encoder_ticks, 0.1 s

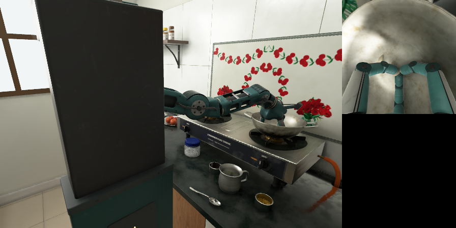R joints 112 67 35 19 -41 153, -174 -702 186, -13 -38 -91, 4 92 -39, 8, tips 0 -13 135, 10 6 135, -11 6 135. Torso joints 615. Base. Camera -476 120 503, 76 -57 -30, -60 -80 0
3321,2810,2451,2263,1580,3784,8,0,-13,135,10,6,135,-11,6,135,615,0,0,2048

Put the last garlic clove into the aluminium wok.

3321,2807,2462,2259,1572,3789,10,0,-13,135,12,7,135,-12,6,135,615,0,0,2048
